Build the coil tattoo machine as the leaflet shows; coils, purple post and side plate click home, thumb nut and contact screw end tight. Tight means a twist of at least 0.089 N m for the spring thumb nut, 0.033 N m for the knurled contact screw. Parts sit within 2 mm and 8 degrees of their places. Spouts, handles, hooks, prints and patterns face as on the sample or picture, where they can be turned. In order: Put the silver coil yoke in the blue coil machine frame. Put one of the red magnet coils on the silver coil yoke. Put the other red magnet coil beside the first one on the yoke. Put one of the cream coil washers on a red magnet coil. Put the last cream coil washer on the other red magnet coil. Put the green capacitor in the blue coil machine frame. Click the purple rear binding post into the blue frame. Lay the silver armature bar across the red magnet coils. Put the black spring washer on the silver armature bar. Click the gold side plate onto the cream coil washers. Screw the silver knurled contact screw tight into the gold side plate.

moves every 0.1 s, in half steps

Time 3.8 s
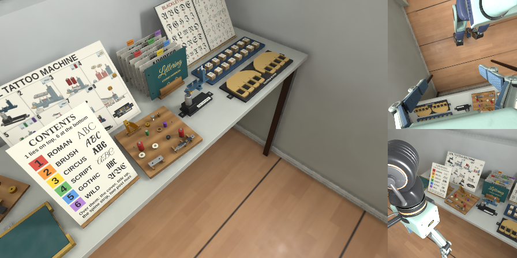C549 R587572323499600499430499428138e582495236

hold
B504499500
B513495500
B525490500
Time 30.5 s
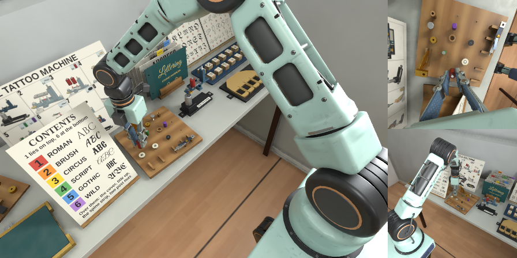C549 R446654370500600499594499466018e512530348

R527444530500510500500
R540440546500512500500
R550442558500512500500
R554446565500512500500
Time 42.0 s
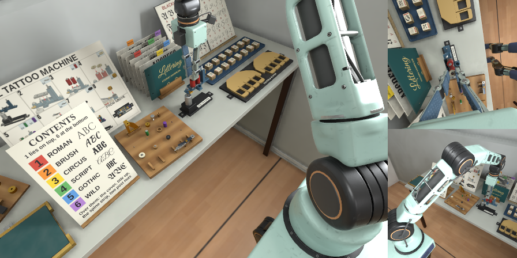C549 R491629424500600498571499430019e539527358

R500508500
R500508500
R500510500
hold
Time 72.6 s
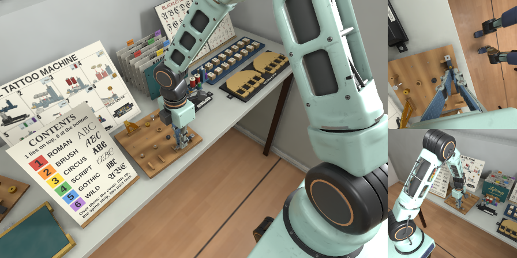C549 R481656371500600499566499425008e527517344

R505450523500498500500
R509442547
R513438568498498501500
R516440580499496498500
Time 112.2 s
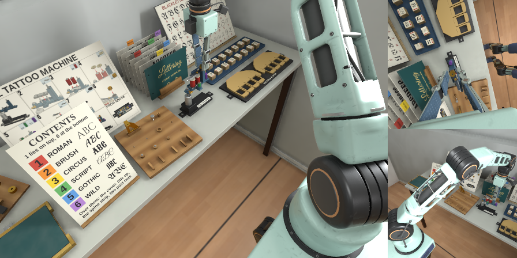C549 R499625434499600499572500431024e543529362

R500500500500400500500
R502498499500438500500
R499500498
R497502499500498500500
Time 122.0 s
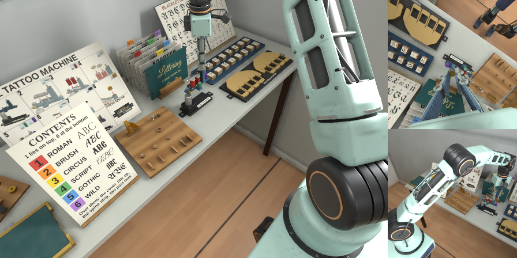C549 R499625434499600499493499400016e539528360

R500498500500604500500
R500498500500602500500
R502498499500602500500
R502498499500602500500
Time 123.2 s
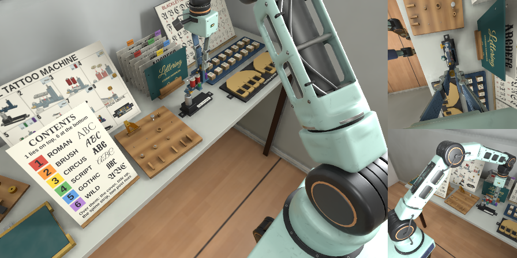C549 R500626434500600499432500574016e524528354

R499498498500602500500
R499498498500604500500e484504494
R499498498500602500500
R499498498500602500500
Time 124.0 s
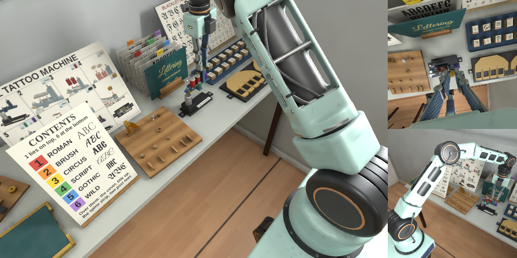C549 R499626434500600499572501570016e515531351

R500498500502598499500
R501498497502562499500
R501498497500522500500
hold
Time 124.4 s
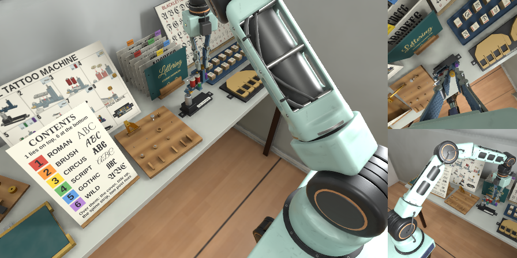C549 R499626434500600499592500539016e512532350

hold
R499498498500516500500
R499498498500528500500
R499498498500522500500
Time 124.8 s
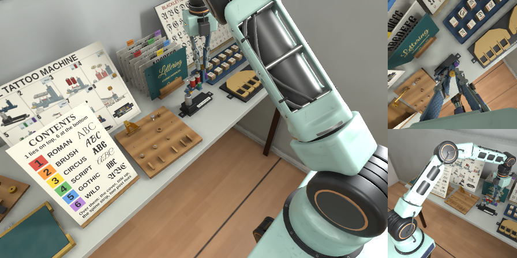C549 R499626434500600499596500528016e511533350

hold
hold
R500498500500502500510
R500498500500502500508
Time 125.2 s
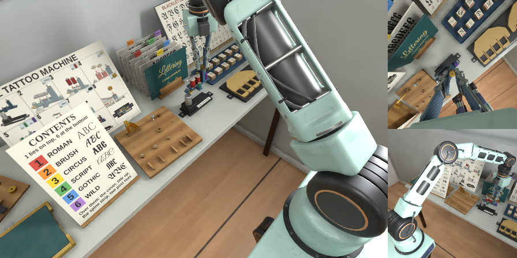C549 R499626434500600499596500527018e511533350

hold
R502500499500500500500
hold
hold
hold
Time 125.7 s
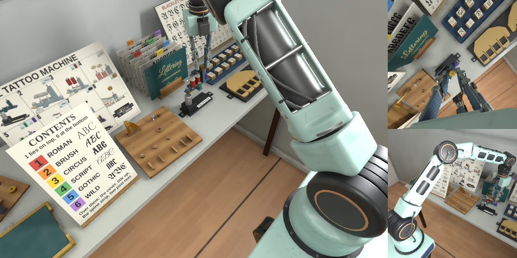C549 R499625434500600499596500526024e511533350

R500500500500454500500
R500498500500408500500
R501496502500392500500
R500496500500392500500
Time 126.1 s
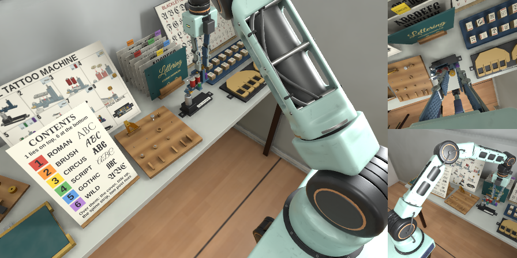C549 R499625434500600499569501572024e515531351

R500498500500390500500
R500498500499390498500
R500496500499392498500
R500496500500390500500
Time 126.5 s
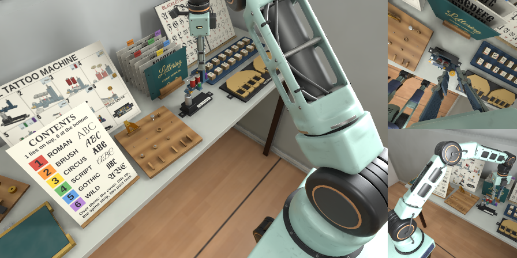C549 R499624434501600499493501600024e520529352

R502498499500392500500
R502498499500392500500
R500496500500390500500
R500496500500390500500
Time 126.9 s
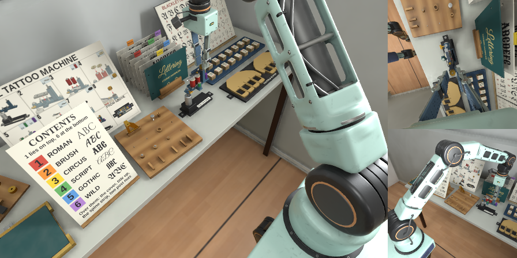C549 R500624433500600500422500563024e525527353

R500498500499392498500
R498498501499392498500
R498498501498392501500
R500498500498390501500
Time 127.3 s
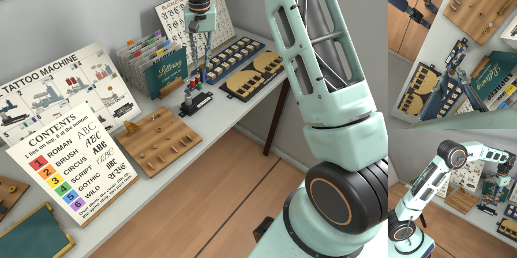C549 R499623434499600500401499486024e530526355

R502498499500390500500
R500498500500392500500
R500496500500392500500
R500498500500398500500
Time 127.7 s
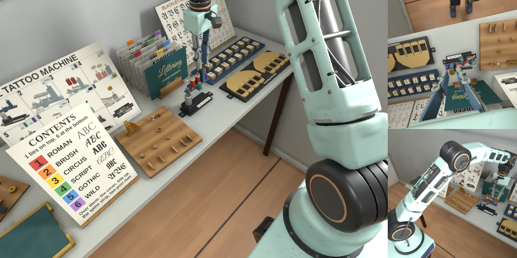C549 R499623433499600499435499424024e535526357

R500500500500436500500
R500500500500478500500
hold
hold
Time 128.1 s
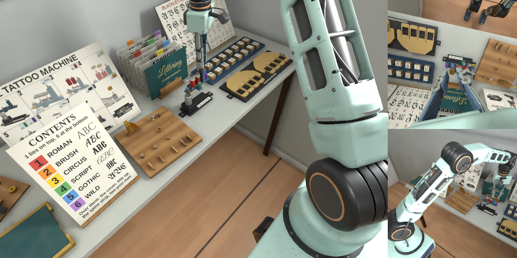C549 R500622433499600499469499405024e537527358

R490494492500496500500
R477488484500490500500
R460490469503482501500
R445498457503474501500
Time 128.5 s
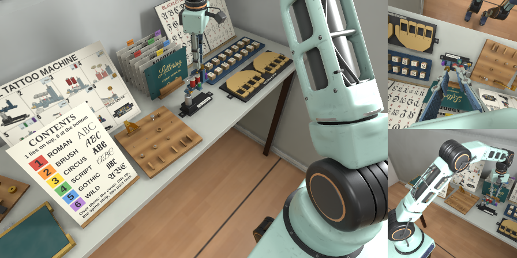C549 R495621430498600500476499403024e536524355

R434504447503470501500
R427510443504468502511
R425512439504466502500
R427514440503466501500
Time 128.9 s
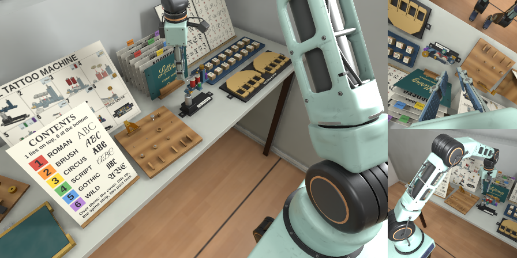C549 R480623418497600502500502400035e531521350

R426518441501466502500e482498490
R428520442501466502500e483502492
R427520443504466502500
R427520443506468501500
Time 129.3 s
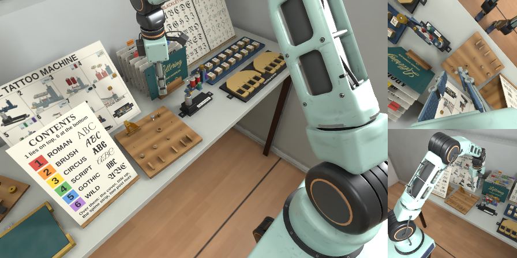C549 R464627405495600503526505403035e526521348

R426522441504468502500
R428526442503466501500
R432528444504466499500
R432528447506468501500
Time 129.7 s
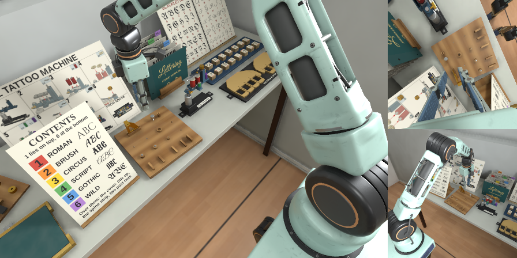C549 R448632392494600505549508413035e519523345

R442528455504472502500
R454526463503478501500
R472524475503484501500
R484518487501490502500
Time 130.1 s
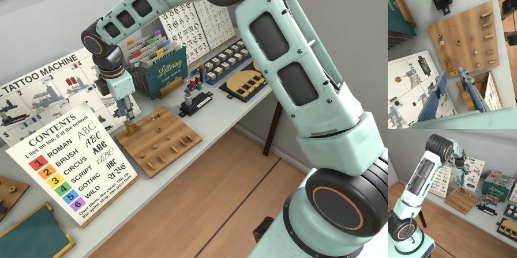C549 R438637384493600507562510422035e513526344

R494510494
R497504499500498500500
hold
hold
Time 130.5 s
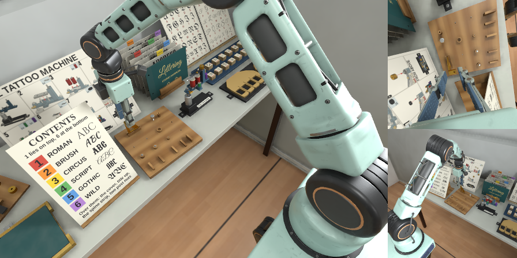C549 R437639383492599507565510425035e512527345

R501506502
R499512503
R499518503
R499520503
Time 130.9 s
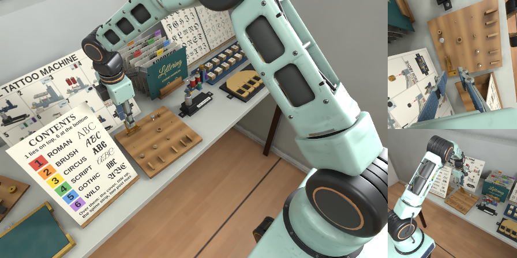C549 R437641383492599507565510425035e511528345

R498518501
R498514501
hold
R501502502
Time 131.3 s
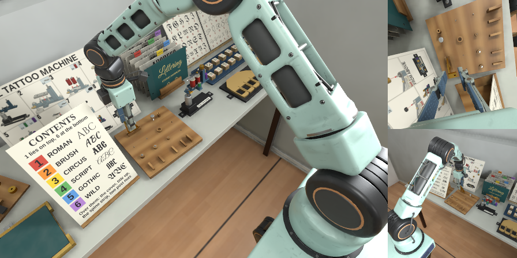C549 R436645384492599507565510425035e510530346

R500500500500500500465
hold
hold
hold
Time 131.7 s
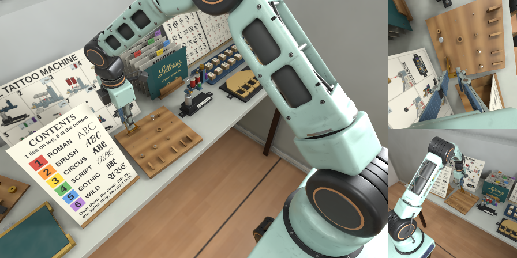C549 R436645384492599507565510425023e510530346

hold
hold
hold
hold
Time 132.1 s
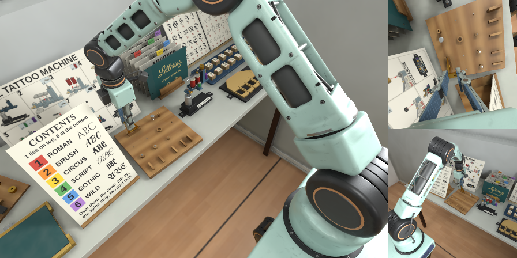C549 R436645384492599507565510425023e510530346

R502484499
R503464501
R505442504
R512430511499498498500
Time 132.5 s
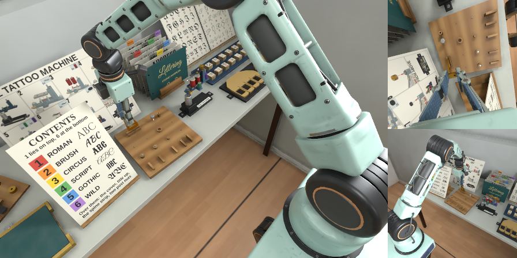C549 R437640384492599507565510425023e512527345

R534426526496498498500
R555432543496498498500
R567438552496498498500
R571442554498496497500
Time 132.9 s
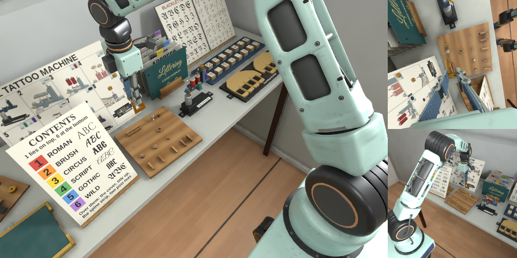C549 R447623392494600505567508426023e521521345

R572448556498496497500
R574452559497498495500
R575458561497498495500
R577462559498498497500
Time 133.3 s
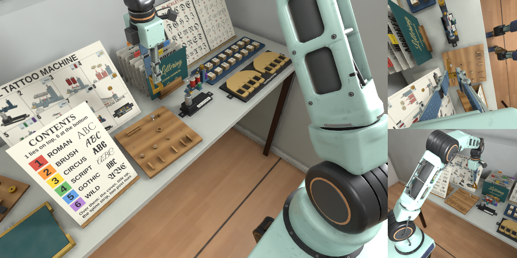C549 R461613403496600502568505427023e530519347

R580470560498498497500
R582480563498498497500
R578504561498498497500
R573524557498498497500
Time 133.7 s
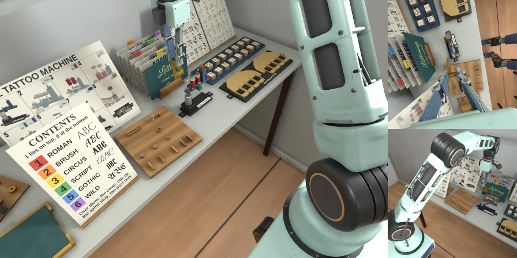C549 R481608418497600500570502429023e537520351

R553544542498498497500
R532556527499498498500
R515552512501498497500
R505536504
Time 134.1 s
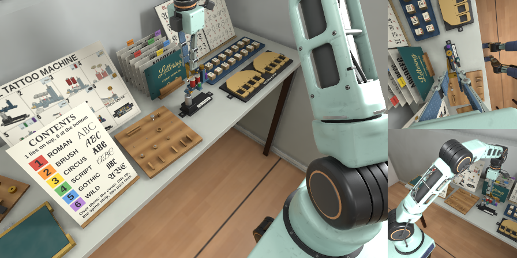C549 R489619425499600498571499430023e539525357

R500518500
hold
hold
hold
hold
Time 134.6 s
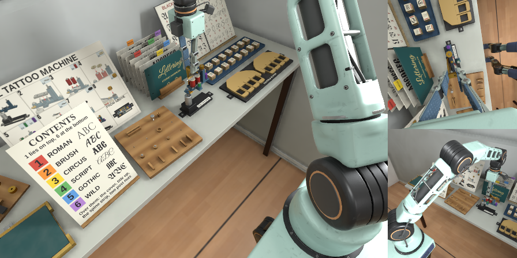C549 R489621425500600499571500430023e539525357

R500500500498498501500
R500502500499498503500
hold
R500500500
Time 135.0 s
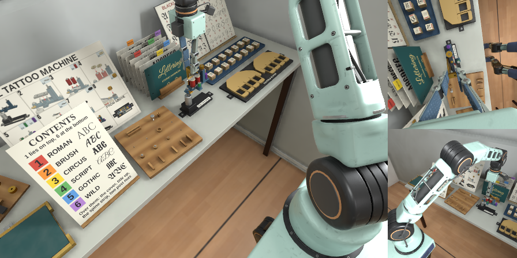C549 R489622425498600499572500430023e540525357

hold
hold
R500502500
R500506500
R500512500
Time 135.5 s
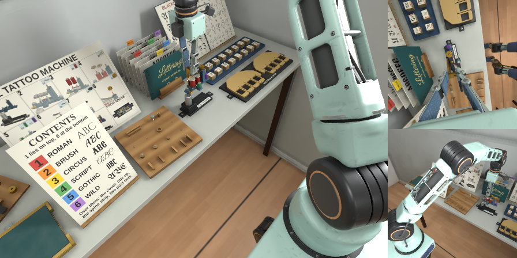C549 R489623425498600499572500430023e540526357

R500514500
R501516502
R502516503
R503524505
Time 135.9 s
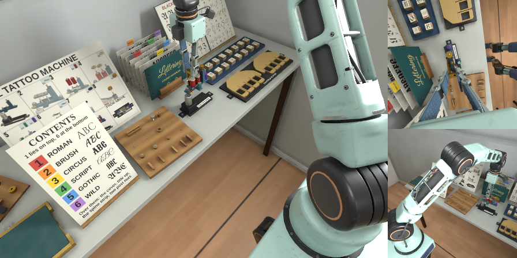C549 R489624425498600499572501430023e539526358

R503532505
R504532507e505512511
Re507512510
hold
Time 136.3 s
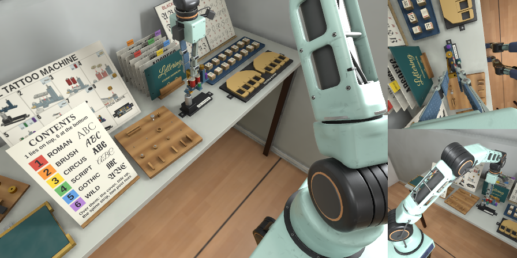C549 R489625425498600499572501430023e540527359

hold
R502518503
R501508502
R500500500
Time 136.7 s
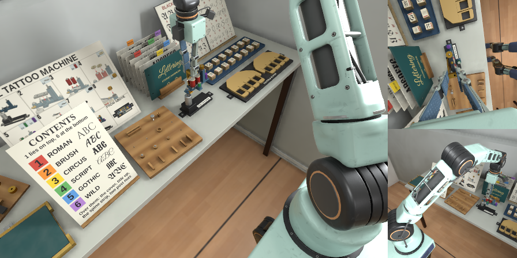C549 R489625425498600499572501430023e540527358

R500496500
hold
hold
R501496502499500498510
R500496500499500498508
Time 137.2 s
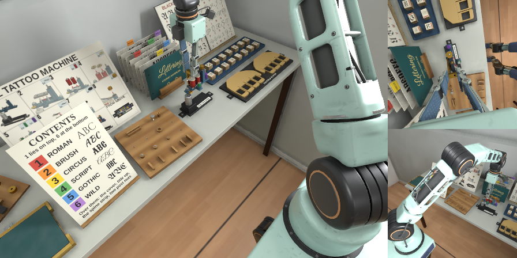C549 R489624425498600499572501430028e540526358

hold
hold
hold
hold
hold
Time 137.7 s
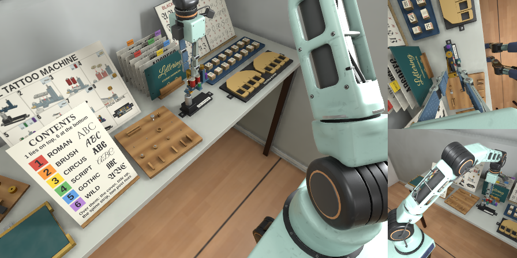C549 R489624425499600499572500430031e540526358

R500484500
R498466501500498500500
R490456495500492500500
R478464485500488500500
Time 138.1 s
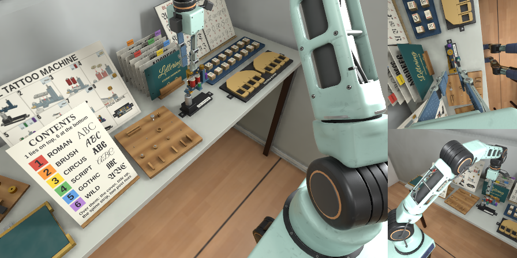C549 R488617424498600499574500433031e540525357

R454496473500482500500
R432532461500476500493
R422558458499474498500
R428564459500474500500
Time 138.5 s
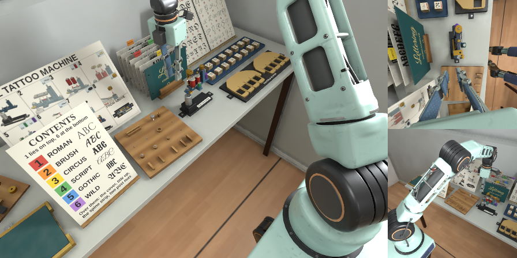C549 R474624416499600498585500447024e534527357

R433568460500474500500
R434570462500474500500
R437574465500474500500
R440574467501474502500
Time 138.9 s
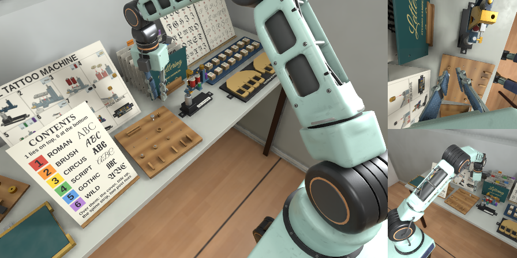C549 R461638409500600498593499463024e525534359

R451566472501478502500
R463556476500482500500
R477542486500488500500
R488528493501492502500
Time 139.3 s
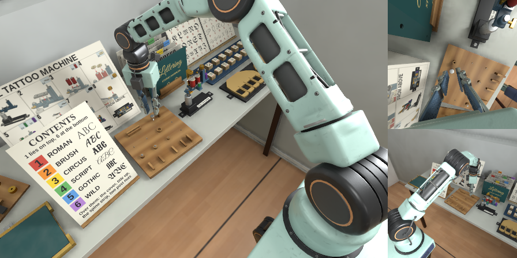C549 R453651404500600498597499477024e518541361

R496514498
hold
R500500500500500500500
R500500500
hold
R500506500
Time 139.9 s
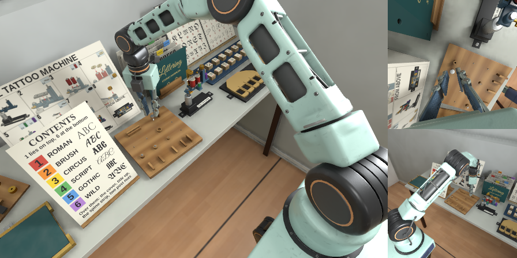C549 R452653403500600498597500478024e518542361

R500510500
R500514500
R500516500
R500514500
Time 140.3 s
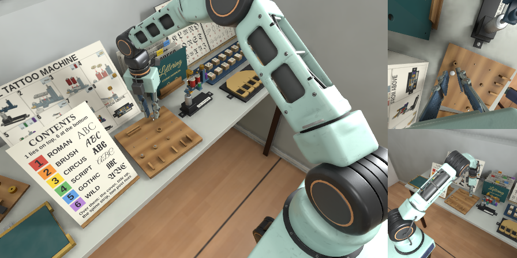C549 R452656403500600498597500478024e517544362

R500510500
R500506500
hold
hold
R501500502500500500476
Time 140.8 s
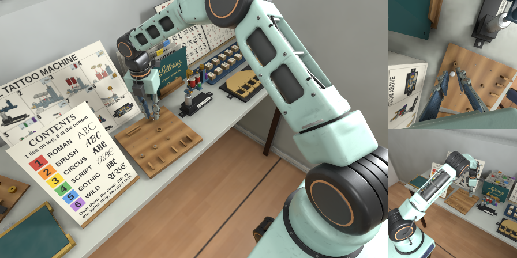C549 R452657403500600498597500478024e517544362

hold
R500500500
hold
hold
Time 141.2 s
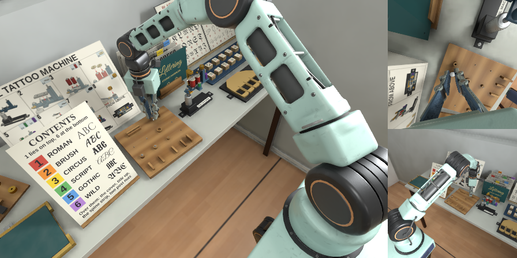C549 R452657404500600498597500478014e517544362

hold
hold
hold
hold
hold
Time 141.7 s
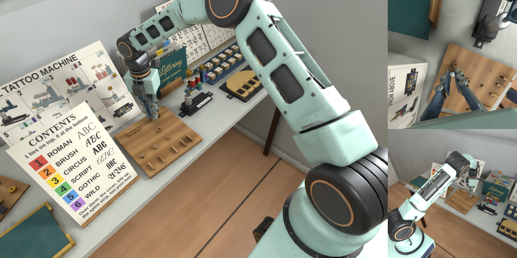C549 R452657403500600498597500478013e517544362

R500484500
R500464500500498500500
R503442501500488500500
R508428505500478500500
